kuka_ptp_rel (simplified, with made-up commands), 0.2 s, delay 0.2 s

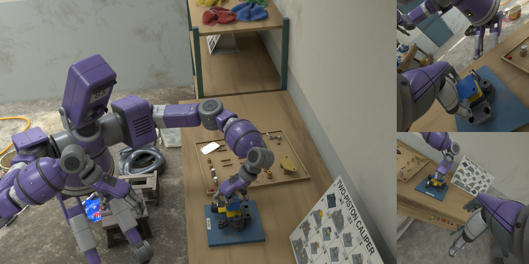R joints 130 42 -65 111 -88 81 -156, 481 -54 1089, 0 1 -100, 67 74 1, 96, tips 15 -12 123, 21 106 124, 4 106 125, -13 107 122. L joints -45 130 68 62 136 -95 -113, 528 321 919, 5 1 -100, 51 86 4, 30, tips 17 -16 109, 16 -78 110, 6 -45 63, -10 -43 56. Torso joints 344. Base. Camera 1479 -371 2014, -71 43 -55, 56 83 -7

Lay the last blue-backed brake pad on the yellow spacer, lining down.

L: PTP_REL {A1 -0.32, A2 0.12, A3 -0.05, A4 -0.18, A5 0.00, A6 0.24, A7 -0.23}
L: GRIP(15.5)
